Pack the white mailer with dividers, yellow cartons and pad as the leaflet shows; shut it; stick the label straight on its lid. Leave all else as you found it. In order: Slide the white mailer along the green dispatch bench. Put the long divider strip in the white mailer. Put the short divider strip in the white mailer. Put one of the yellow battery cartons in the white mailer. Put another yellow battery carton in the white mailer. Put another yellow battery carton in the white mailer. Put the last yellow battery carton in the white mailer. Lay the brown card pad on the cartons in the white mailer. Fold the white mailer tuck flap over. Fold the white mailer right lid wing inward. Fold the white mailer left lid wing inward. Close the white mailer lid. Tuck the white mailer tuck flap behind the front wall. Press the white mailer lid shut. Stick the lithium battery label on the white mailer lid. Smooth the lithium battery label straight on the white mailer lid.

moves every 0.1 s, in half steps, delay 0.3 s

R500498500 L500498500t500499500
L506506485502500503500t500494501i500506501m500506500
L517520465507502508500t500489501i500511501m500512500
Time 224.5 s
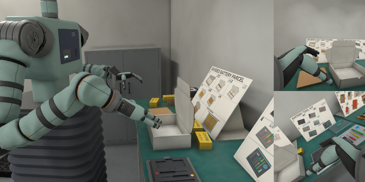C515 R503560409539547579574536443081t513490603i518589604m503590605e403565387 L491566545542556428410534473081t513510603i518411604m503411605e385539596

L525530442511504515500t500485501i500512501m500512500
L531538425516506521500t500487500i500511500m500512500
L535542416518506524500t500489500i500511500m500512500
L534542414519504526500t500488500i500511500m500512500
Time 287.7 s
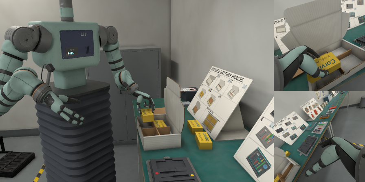C515 R449560425575547546531536412081t513490603i518589604m503590605e352565461 L507591501505588452401500489030t512489604i512432605m506462553e474573591

L499530498
L499526503
L501522502
L503520501e510496501
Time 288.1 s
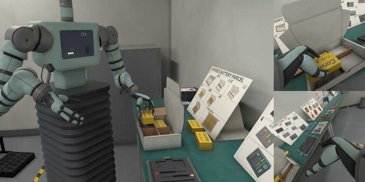C515 R449560425575547546531536412081t513490603i518589604m503590605e352565461 L507593501506588453401500488030t512489604i512432605m506462553e474573591

L502516499e512496500
L503514501
L501506502
hold
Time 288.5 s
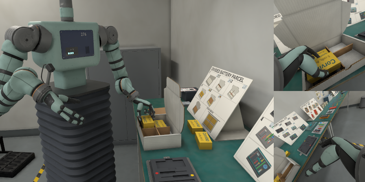C515 R449560425575547546531536412081t513490603i518589604m503590605e352565461 L508601500506588453401500488030t512489604i512432605m506462553e475572592

hold
hold
Lt501493500i501507500
Lt500501500i499500500
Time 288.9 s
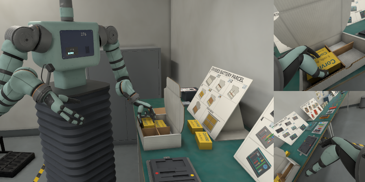C515 R449560425575547546531536412081t513490603i518589604m503590605e352565461 L508603500506588453401501488030t512489604i513432605m506462553e476572592

Li500499500
Lt500501500i500498500
Lt500502500i500498500
Lt500504500i500496500m500501503
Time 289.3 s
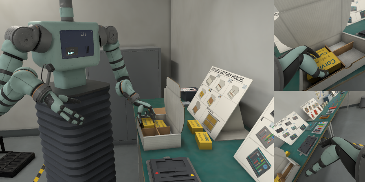C515 R449560425575547546531536412081t513490603i518589604m503590605e352565461 L508603500506588453401501488031t512490605i513431605m506462553e476572592

hold
hold
Lm500500503
hold
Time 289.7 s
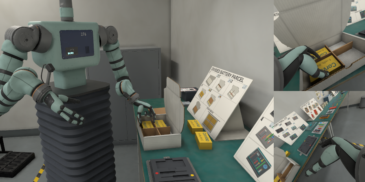C515 R449560425575547546531536412081t513490603i518589604m503590605e352565461 L508603500506588453401500488034t512492605i513429605m506462554e476572592

Lt501502500
hold
hold
L498498501e525494500
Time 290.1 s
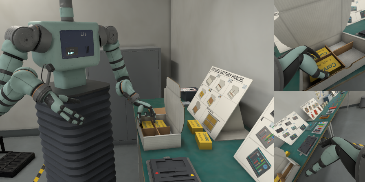C515 R449560425575547546531536412081t513490603i518589604m503590605e352565461 L508603500506588453401500488036t512494605i512427605m506463558e476572592

Le566478499
Le589466496
L500498500t500503499e594458488
L500498500501500502500e592452480
Le583450476
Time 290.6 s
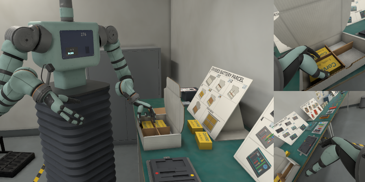C515 R449560425575547546531536412081t513490603i518589604m503590605e352565461 L508603500506588453401501488036t513494605i512427605m506463558e483570593

L499496503t500503500e548466484
Le515488494
hold
hold
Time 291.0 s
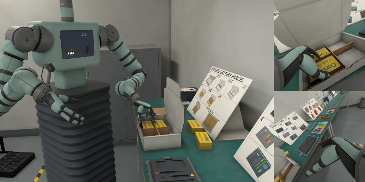C515 R449560425575547546531536412081t513490603i518589604m503590605e352565461 L508603500506588453401500488037t513494604i513427605m506463558e503560589

Lt499501500
L498486501t499507500i500495500m500500502
L496460500t499514499i500490500m500500503e477516508
L489434497499504498500t499515499m500500503e458530510
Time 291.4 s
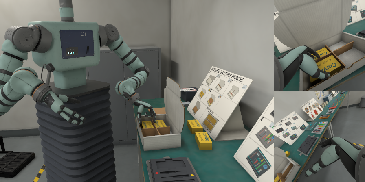C515 R449560425575547546531536412081t513490603i518589604m503590605e352565461 L508603500506588453401500488037t513495604i513427605m506463558e505558588

L478416489495508498500t500513498m500500502e446536503
L480406481492512498500t500502500m500500502e447534488
L491402473492514498500t501496501
L505406465492514498500t501495501
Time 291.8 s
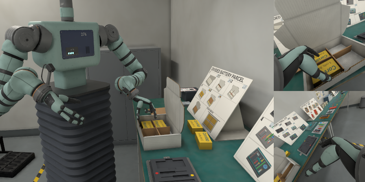C515 R449560425575547546531536412081t513490603i518589604m503590605e352565461 L507597500505588453401500488048t512502604i512420605m506463560e500561590

L519410457490514499500e525488451
L531412453490514499500e541476451
L540416452490516499500e549468456
L546420456488516500500e553460463
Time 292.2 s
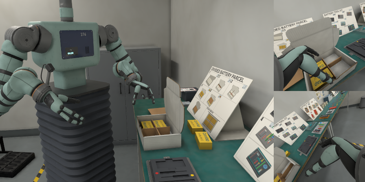C515 R449560425575547546531536412081t513490603i518589604m503590605e352565461 L505574494501585448400501499054t512507604i512417605m506463562e494566584

L553426456489514501500e554456470
L562432458489514501500e552452478
L572440461489514501500e550450488
L581452464489512501500e544452493
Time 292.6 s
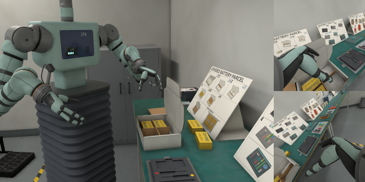C515 R449560425575547546531536412081t513490603i518589604m503590605e352565461 L513556482495581442401501511053t513505604i512417605m506463562e505559574

L589462466489510501500e537456497
L594474472489510501500
L598488479489510501500
L598504486490508503500
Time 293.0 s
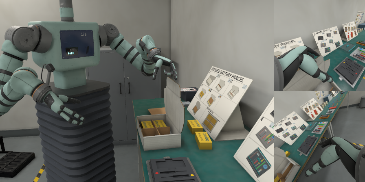C515 R449560425575547546531536412081t513490603i518589604m503590605e352565461 L529543473487577437402501521053t513505604i512417605m506463562e516548570

L596520494492506502500
L583528501492506502500
L563526506
L539520508497500499500
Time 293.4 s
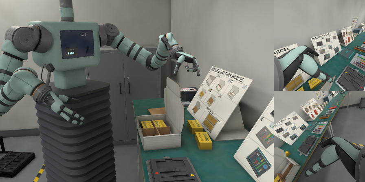C515 R449560425575547546531536412081t513490603i518589604m503590605e352565461 L550540466480572433404500529053t513505604i512417605m506463562e521540569

L516510505
hold
hold
hold
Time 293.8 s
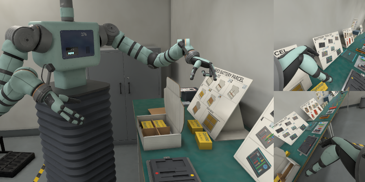C515 R449560425575547546531536412081t513490603i518589604m503590605e352565461 L564545466476568431405500532053t513505604i512417605m506463562e523538569

hold
hold
L497500502
hold
hold
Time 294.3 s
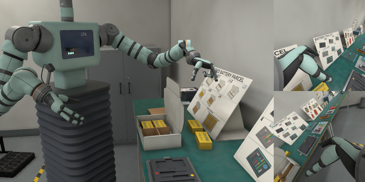C515 R449560425575547546531536412081t513490603i518589604m503590605e352565461 L565546467477569431405500532053t513505604i512417605m506463562e522538569

L498496501
hold
R498500501e492496491 L498500501
R498512501e474490474 L498514501e501518497
R498530501e462494462 L498532501e503538496
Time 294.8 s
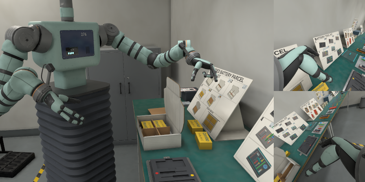C515 R449560425575547546531536412081t513490603i518589604m503590605e352565461 L565546466477569431405500532053t513505604i512417605m506463562e522538569

R500544500e464502461 L500544500e503552496
R500550500e469506465 L500550500501500502500e503556496
R499546503500500500500e477510472 L500544500e503552498
R497538504e484514475 L499538503e504550500
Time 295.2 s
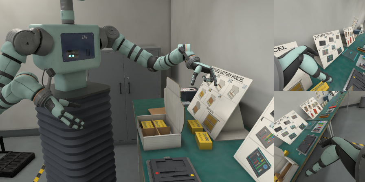C515 R449566425575547546531536412081t513490603i518589604m503590605e347564457 L565552466477569431405500532053t513505604i512417605m506463562e522543569

R497536504e486514476 L497536504e504550500
R498536501e488512475 L497534504e506550499
R498530501e489508472 L499528503e509546500
R499518503e489504467 L498518501499500498500e512542498
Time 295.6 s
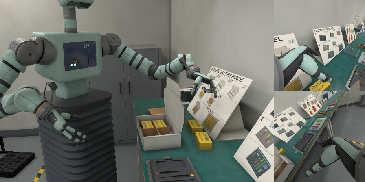C515 R449576425575548546530536412081t513490603i518589604m503590605e341566450 L565563466476569432405499532053t513505604i512417605m506463562e523555569

R499504503e491492475 L498502501
Re496490489
L497492504
hold
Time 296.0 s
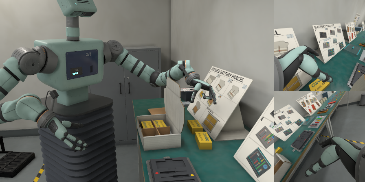C515 R449583425575547546530537412081t513490603i518589604m503590605e338568444 L565570466477569431405500532053t513505604i512417605m506463562e525565569

hold
hold
Le519474517
Le537446532
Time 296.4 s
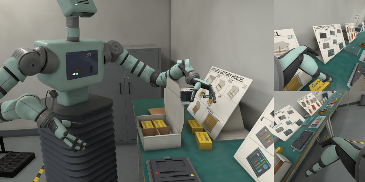C515 R449582425575547546531536412081t513490603i518589604m503590605e337567443 L565568467477569431405500532053t513505604i512417605m506463562e525565569

Le538432531
Le534428527
Le529428518
Le525430511
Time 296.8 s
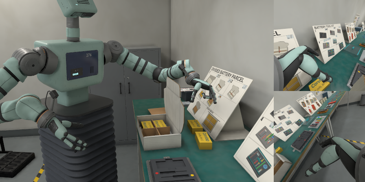C515 R449582425575547546531536412081t513490603i518589604m503590605e337567443 L565569466477569431405500532053t513505604i512417605m506463562e529560572

Le520432507
L499498503e513454502
Le504482500
hold
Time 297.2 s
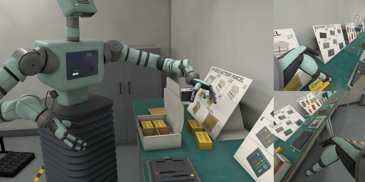C515 R449582425575547546531536412081t513490603i518589604m503590605e337567443 L565569466477569431405500532053t513505604i512417605m506463562e536544577

hold
L499500503
L501520502498502501500
L504542500
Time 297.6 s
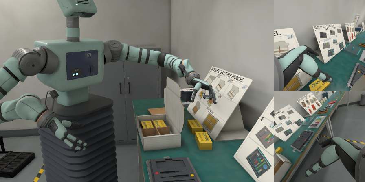C515 R449582425575547546531536412081t513490603i518589604m503590605e337567443 L565569466477569431405500532053t513505604i512417605m506463562e538538577

L505564502500502500500
L505578502500502500500
L502582499
L497576499
